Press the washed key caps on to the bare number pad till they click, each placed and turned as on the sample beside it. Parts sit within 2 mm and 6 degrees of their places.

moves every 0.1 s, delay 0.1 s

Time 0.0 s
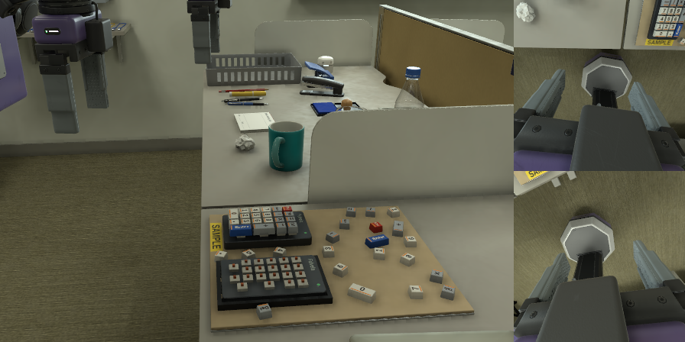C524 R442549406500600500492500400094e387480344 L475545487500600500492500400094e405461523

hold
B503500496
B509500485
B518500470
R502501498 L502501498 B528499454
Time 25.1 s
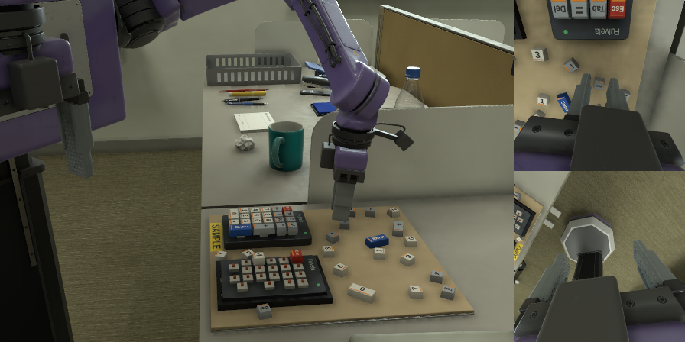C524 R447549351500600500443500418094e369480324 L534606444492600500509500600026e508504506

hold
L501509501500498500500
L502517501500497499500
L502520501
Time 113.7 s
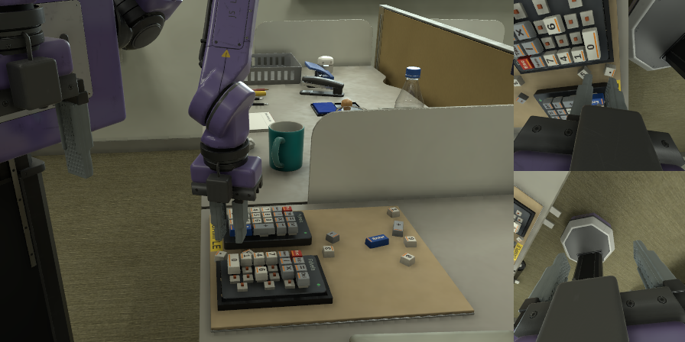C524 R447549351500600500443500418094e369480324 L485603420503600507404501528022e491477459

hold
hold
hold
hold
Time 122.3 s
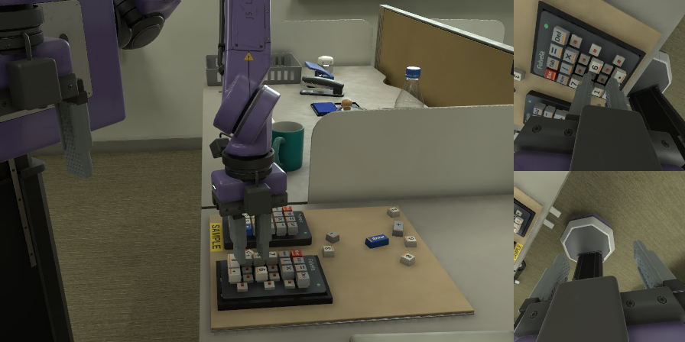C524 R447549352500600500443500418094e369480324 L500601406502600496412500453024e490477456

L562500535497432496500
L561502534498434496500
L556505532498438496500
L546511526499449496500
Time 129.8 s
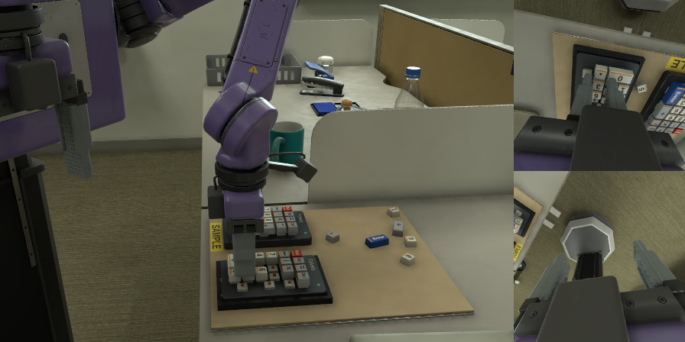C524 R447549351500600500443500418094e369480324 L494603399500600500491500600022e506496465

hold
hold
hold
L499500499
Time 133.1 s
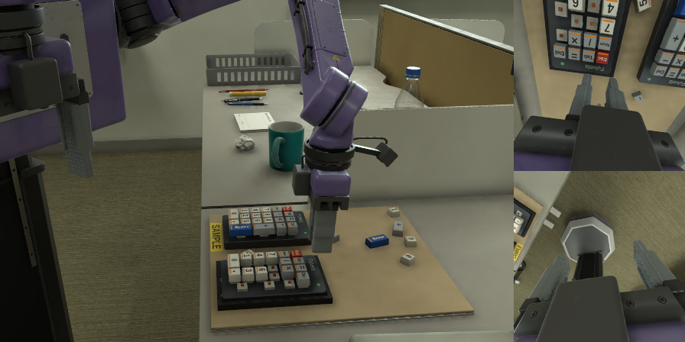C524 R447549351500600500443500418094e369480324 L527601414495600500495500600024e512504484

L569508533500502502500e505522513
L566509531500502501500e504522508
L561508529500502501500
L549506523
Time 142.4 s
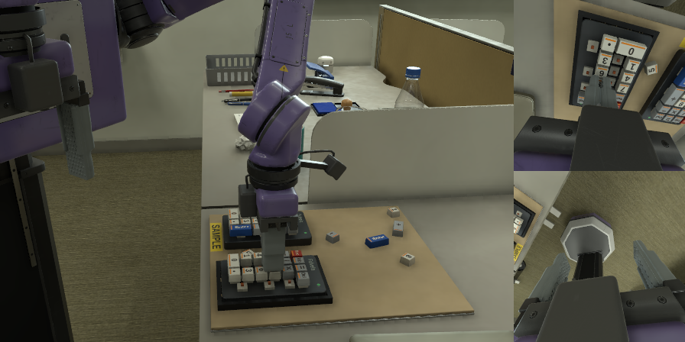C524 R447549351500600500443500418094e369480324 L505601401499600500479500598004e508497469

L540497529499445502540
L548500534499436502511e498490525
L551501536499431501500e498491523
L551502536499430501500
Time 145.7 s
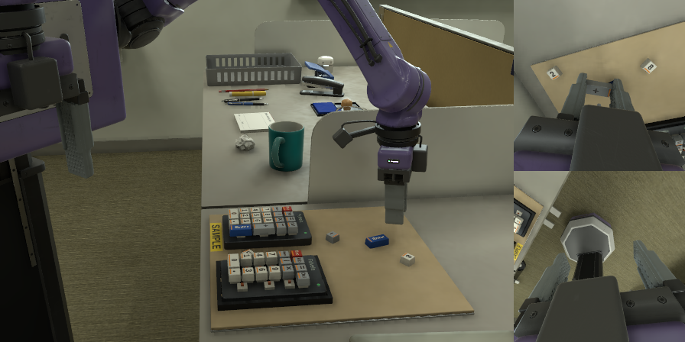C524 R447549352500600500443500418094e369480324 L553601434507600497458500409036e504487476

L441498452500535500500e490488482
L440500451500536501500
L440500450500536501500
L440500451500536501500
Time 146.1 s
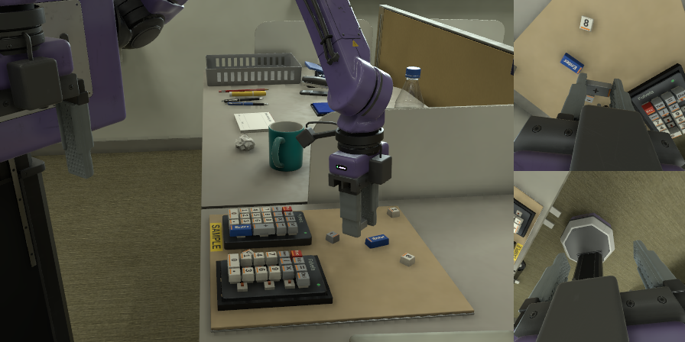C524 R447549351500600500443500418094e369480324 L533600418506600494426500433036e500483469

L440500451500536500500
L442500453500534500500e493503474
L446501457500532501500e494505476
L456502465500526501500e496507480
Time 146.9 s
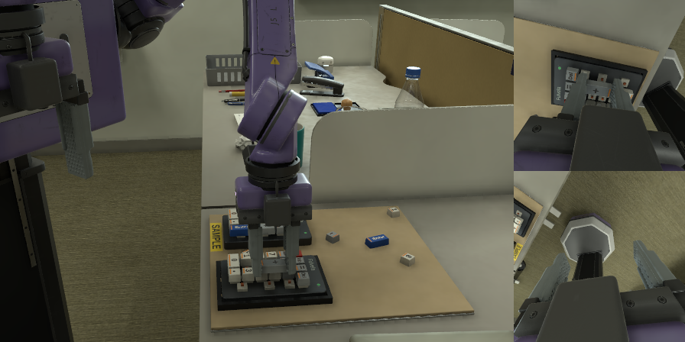C524 R447549351500600500443500418094e369480324 L503600394501600493401500490036e496485455

L500500500
hold
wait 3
L501500501
hold
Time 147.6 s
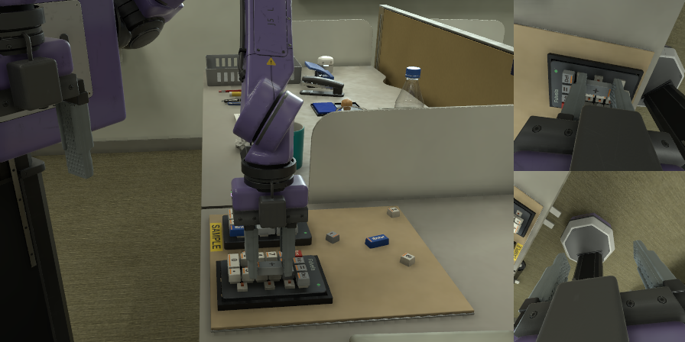C524 R447549351500600500443500418094e369480324 L503600394501600493400500490036e496485455

hold
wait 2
L500505500
L499509500499500501500
L499512500
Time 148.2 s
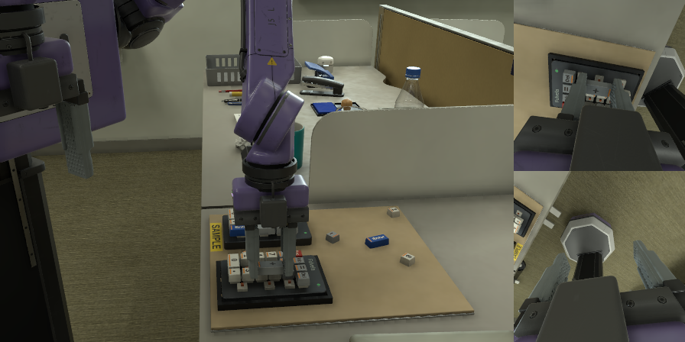C524 R447549351500600500443500418094e369480324 L503601394501600493400500490036e496485455

L499510500
L500508500
L500505500
hold
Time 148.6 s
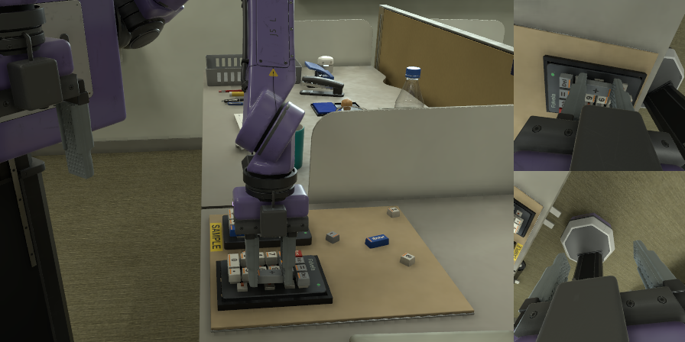C524 R447549351500600500443500418094e369480324 L503605394500600492400499490036e497487454

L500502501500500499505
hold
L500499500501500500500
L500494500505500501500
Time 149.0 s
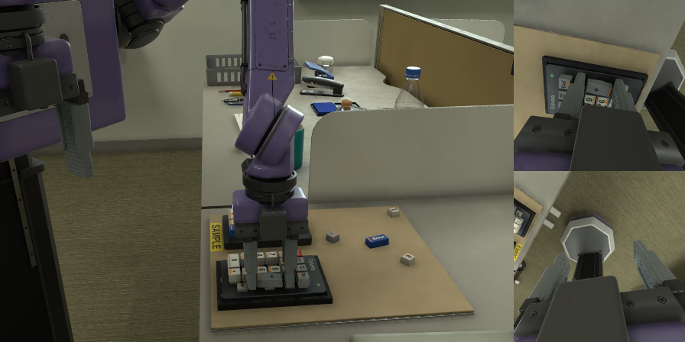C524 R447549351500600500443500418094e369480324 L503605394501600492400500490041e496487453

L500490500508500501500
L499491500507500501500
hold
hold
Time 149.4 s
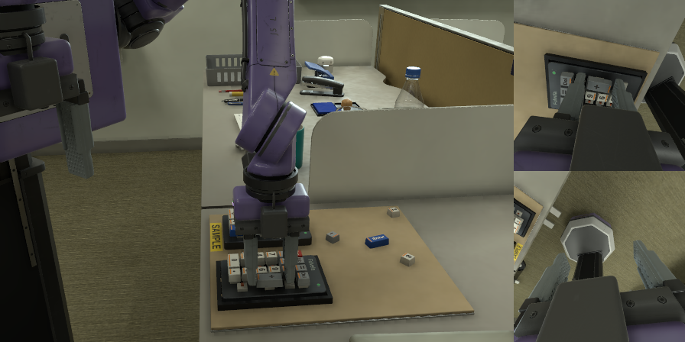C524 R447549351500600500443500418094e369480324 L503603394500600499400500490041e496487452

hold
hold
L500500500500500500466
hold
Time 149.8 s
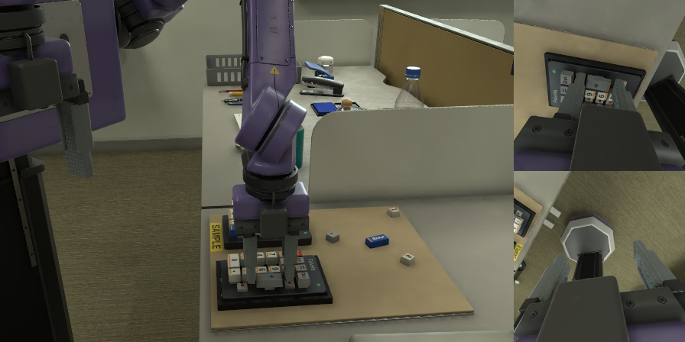C524 R447549351500600500443500418094e369480324 L502603394500600499400500490021e496487452

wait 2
L500501500
L500504500
L500506500
L501507500
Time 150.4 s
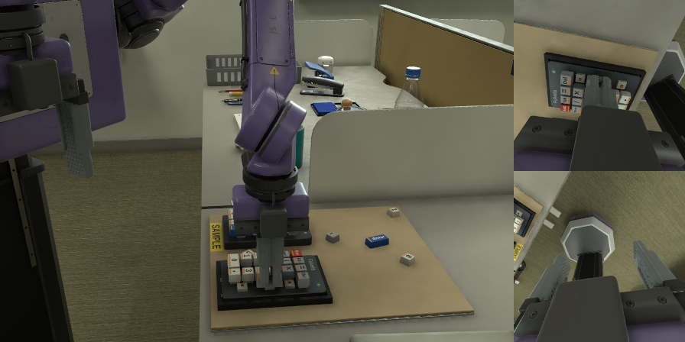C524 R447549351500600500443500418094e369480324 L502603394500600499400500490004e496487452

L501507500
L501510500
L501511500
hold
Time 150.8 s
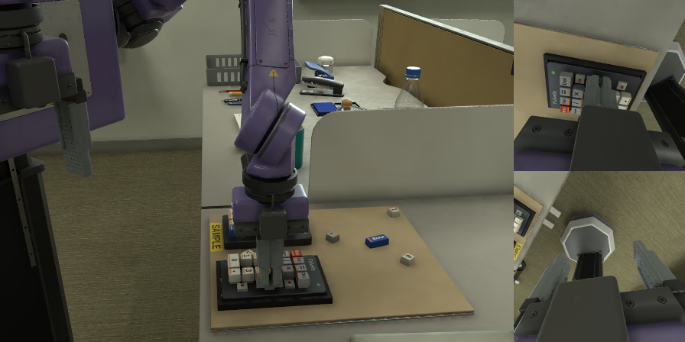C524 R447549352500600500443500418094e369480324 L502604394500600499400500490004e496488451

hold
hold
L501501500
L502493502499499500500
L508490510497495500500
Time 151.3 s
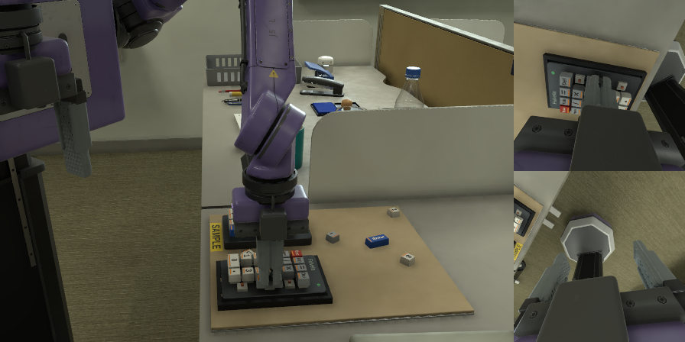C524 R447549351500600500443500418094e369480324 L503603394500600500400500490004e496488452

L516489521496490499520e504487525
L526493537496483499500
L535497548496478499500
L543500556496474499500
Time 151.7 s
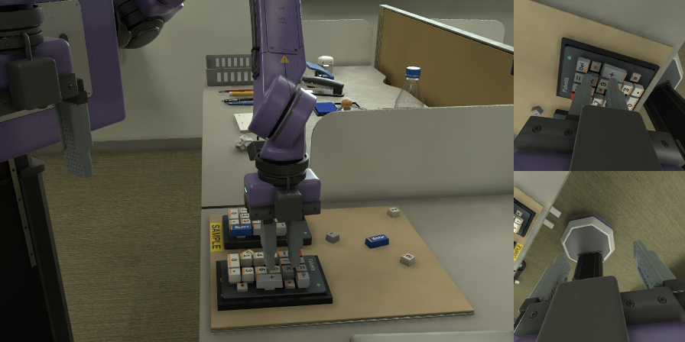C524 R447549352500600500443500418094e369480324 L510601403501600495403500474024e497483461

L545502558496473498500
L543507557496473498500e505496536
L539511554497475498500e506501529
L532513544497479498500e506504522
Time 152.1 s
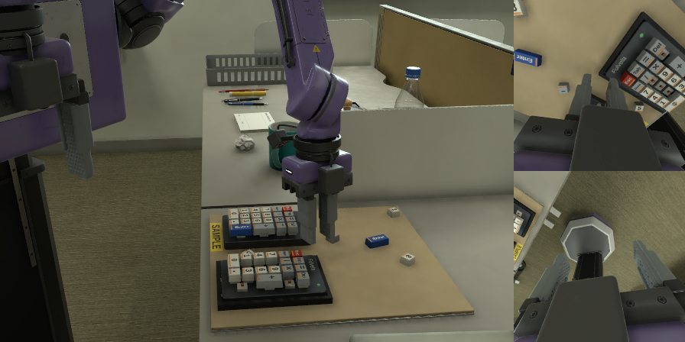C524 R447549351500600500443500418094e369480324 L525602422505599491416499446024e499481473

L525512534498485498500
L515507519499491498500
L507503509
hold
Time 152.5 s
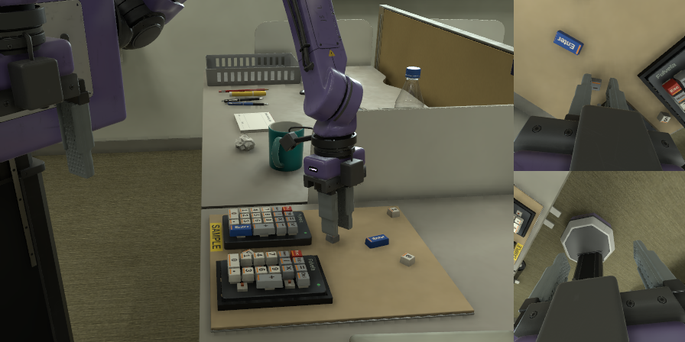C524 R447549352500600500443500418094e369480324 L531605431508599490424499435024e501482477

hold
hold
hold
L500506501500499500500
L500512501
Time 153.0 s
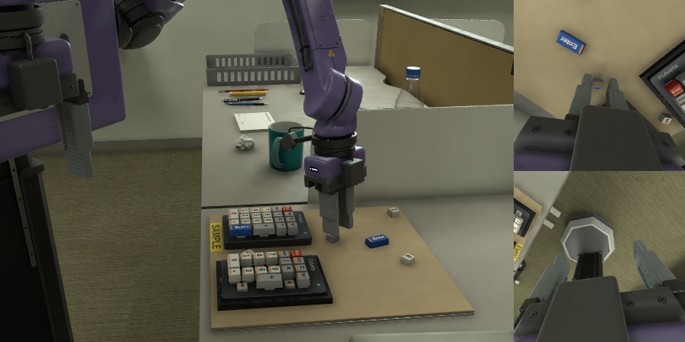C524 R447549351500600500443500418094e369480324 L532605431508599490424500435024e501482477

L500514501501499501500
L500511500
hold
L500502500500500500497
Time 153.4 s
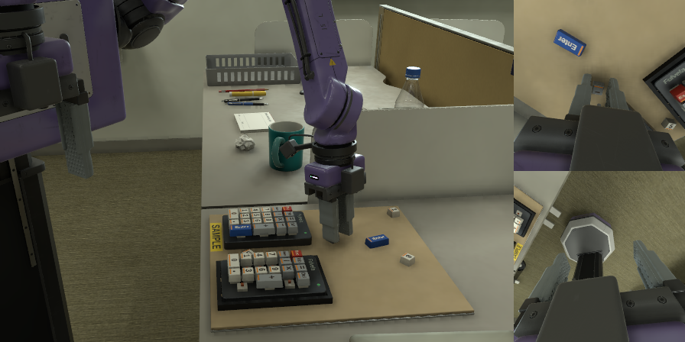C524 R447549351500600500443500418094e369480324 L532610431508599491425500434024e502485474

L500500500500500499496
hold
L500500500500500500497
hold
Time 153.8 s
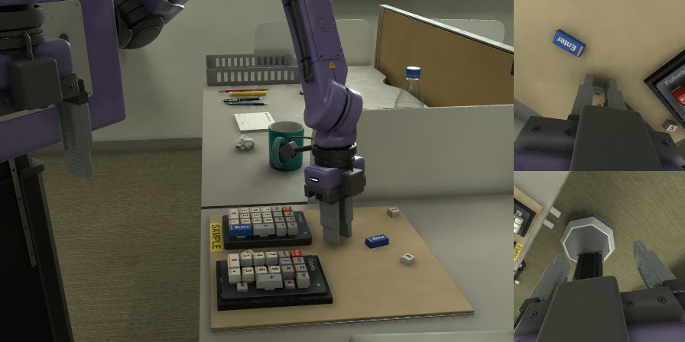C524 R447549351500600500443500418094e369480324 L532610431508599491425500434017e502485474

L500500500500500500497
hold
hold
L500498500
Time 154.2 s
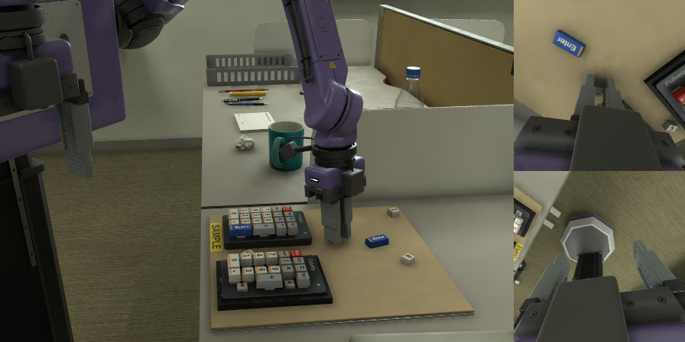C524 R447549351500600500443500418094e369480324 L532610431508599491425500434016e502485474

L500488500
L499477500
L498471498500504500500
L496472494500510500500
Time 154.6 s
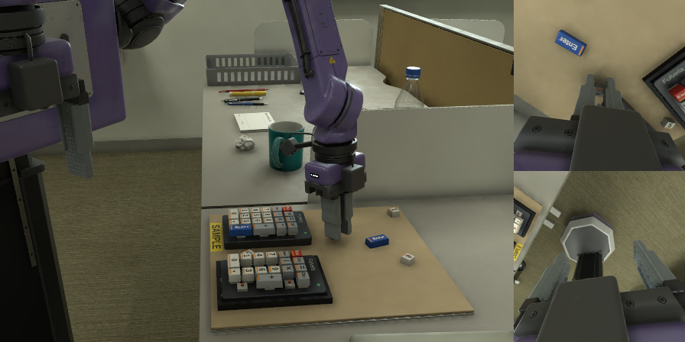C524 R447549351500600500443500418094e369480324 L532605431508599491425500434016e500481477

L492479489500520501500
L489487483500529501500
L485494478500538501500e510513516
L483498474500545500500
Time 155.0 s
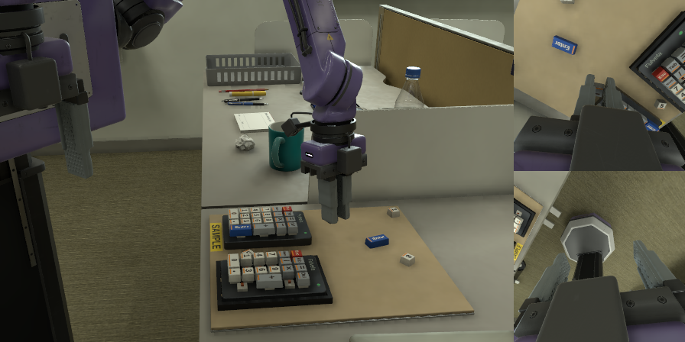C524 R447549351500600500443500418094e369480324 L529599427505599489411500454016e500481482

L480499471500551500500
L479500469500556500500
L478500467500559500500
L477500466500560500500
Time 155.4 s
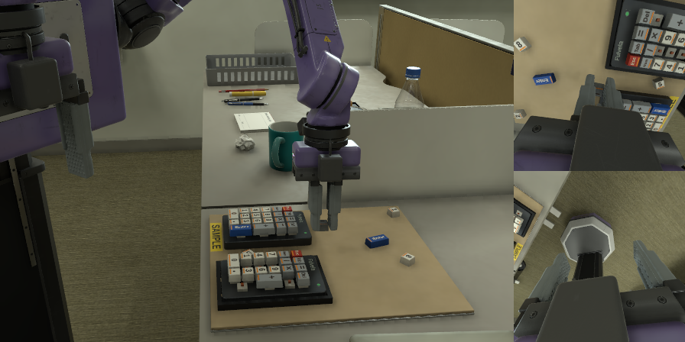C524 R447549352500600500443500418094e369480324 L522598418499599489401500511016e505488483

L477500466499560500500e513526488
L477500466499559501500e512525484
L478500468499556501500e510524481
L480500470500552500500e507520478
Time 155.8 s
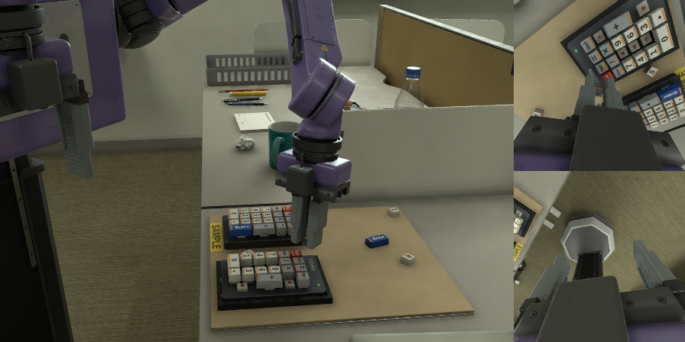C524 R447549351500600500443500418094e369480324 L514598407491599492431500572016e509496478

L482500474500546500500
L484500477500540500500
L488501483499530500500
L492501488499521500500
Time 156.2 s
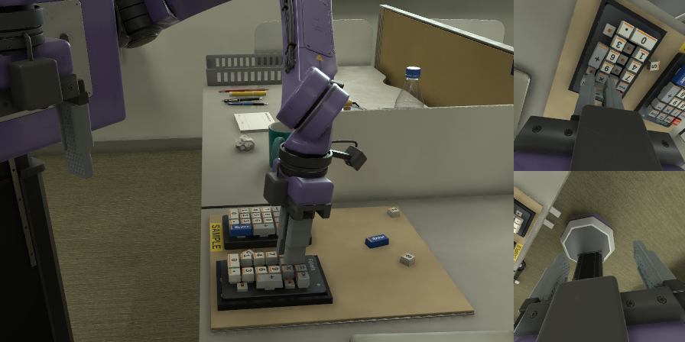C524 R447549351500600500443500418094e369480324 L508598398488599498477499597016e510501470

hold
L498500497500505500500
L499501500500501500500
hold
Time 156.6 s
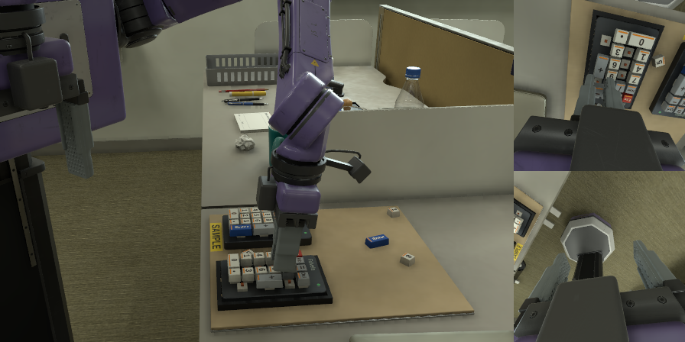C524 R447549351500600500443500418094e369480324 L507599396488599499490500600016e510502469

L500500500
hold
L501502500
L501506500
L500509501
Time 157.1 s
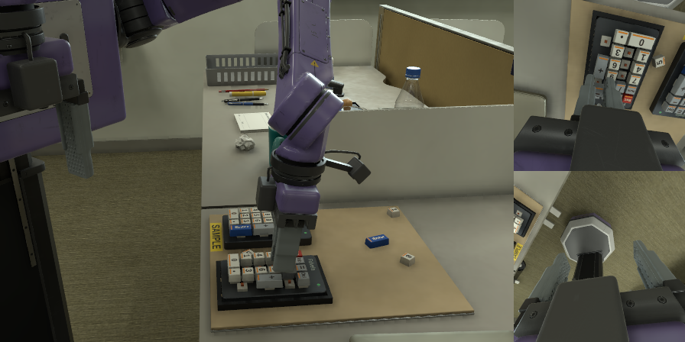C524 R447549351500600500443500418094e369480324 L507599396488599499490500600016e510503469

L500510500
L500509500
L500507500
hold
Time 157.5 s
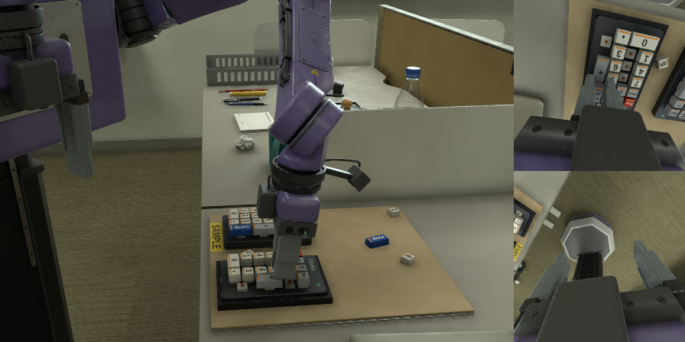C524 R447549351500600500443500418094e369480324 L507602396488599499490500600016e510504468

L500502500
L500501500500500500506
hold
hold
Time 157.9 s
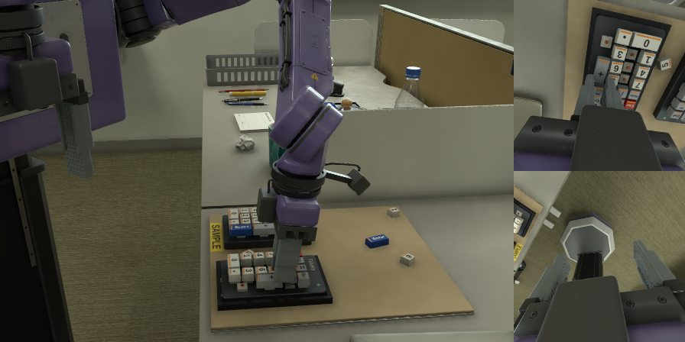C524 R447549351500600500443500418094e369480324 L507603396488599499490500600022e510504468

hold
L501499500500500496500
L504498501501500490500
L505497501501500488500
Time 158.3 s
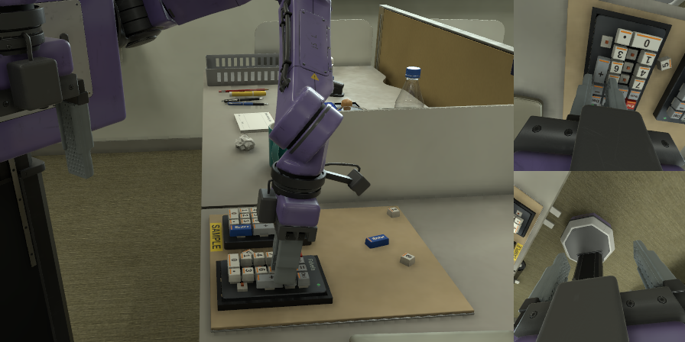C524 R447549351500600500443500418094e369480324 L507603396490599499490500600022e509503467

L504498501501500491500
hold
L501500500
hold
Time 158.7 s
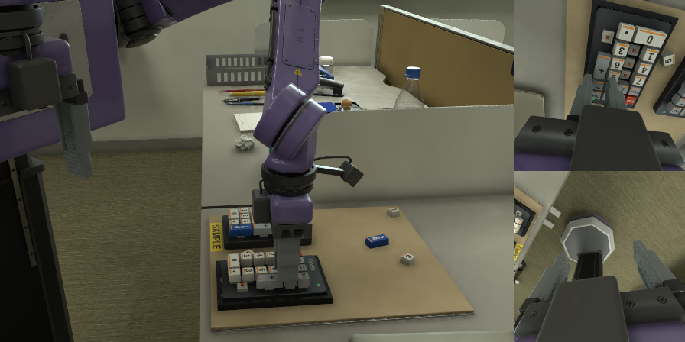C524 R447549351500600500443500418094e369480324 L508602396500600500490500600022e508500465

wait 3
L499500500
hold
L499500500
hold
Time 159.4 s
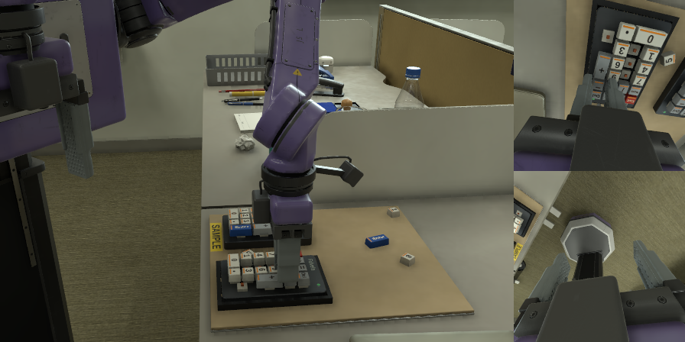C524 R447549351500600500443500418094e369480324 L508603396500600500490500600022e508500465

hold
L500500500500500499485
hold
hold
hold
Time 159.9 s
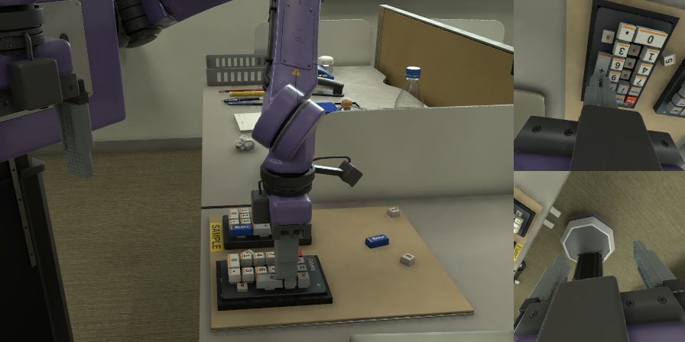C524 R447549351500600500443500418094e369480324 L508603396500600500490500600004e508500465

L499501500
L499504500
L499506500
L500507500e502506499
L500507500e503508500
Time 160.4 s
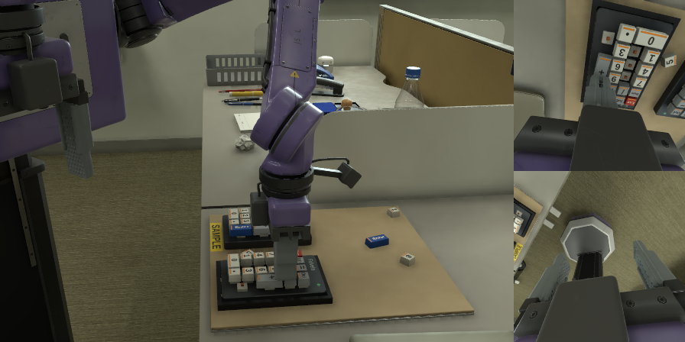C524 R447549352500600500443500418094e369480324 L508603396501600500490500600004e508500465

L500509500e503509499
L500510500e502507498
Le501505498
hold
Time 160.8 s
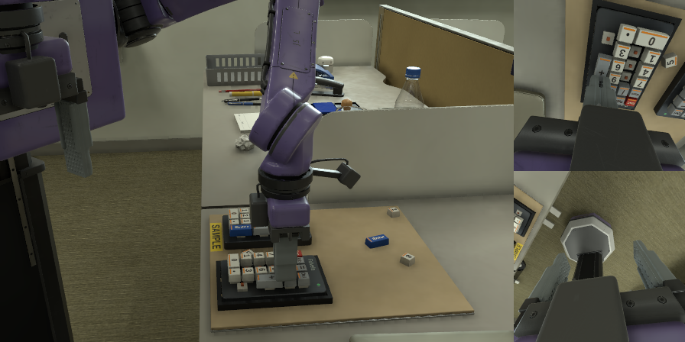C524 R447549352500600500443500418094e369480324 L508604396501600500490500600004e508501465

hold
hold
L500501500500500501500
L502493502500499502500
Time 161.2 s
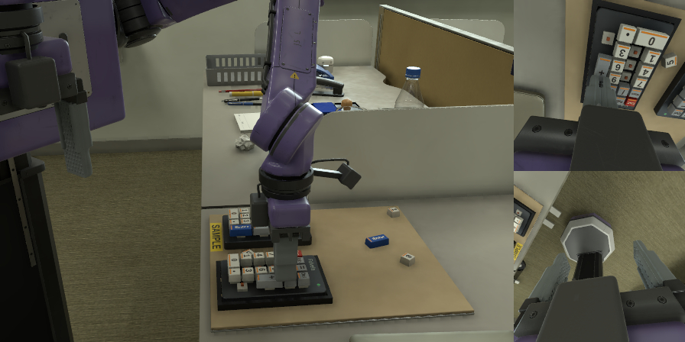C524 R447549352500600500443500418094e369480324 L508604396500600500490500600004e508501465

L510490509500498503500
L521489519499495504521
L535493533499492504500
L547498544499490504500e508508544
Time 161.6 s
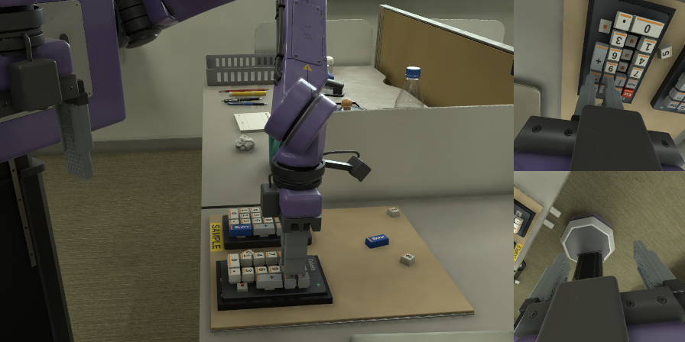C524 R447549351500600500443500418094e369480324 L513601401496600499486500599025e510501472

L556504551499488504500e507513547
L558508553499488504500e506518545
L557511552499488504500
L552511548499489504500
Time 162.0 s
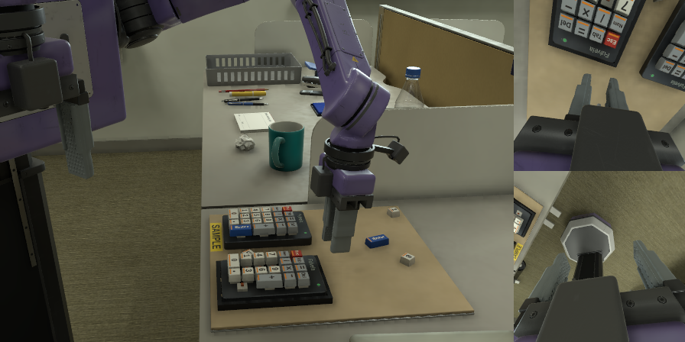C524 R447549351500600500443500418094e369480324 L533603417492600497473500596025e512506487

L543509540499491503500
L532507530500493502500
L519504518500496501500
hold
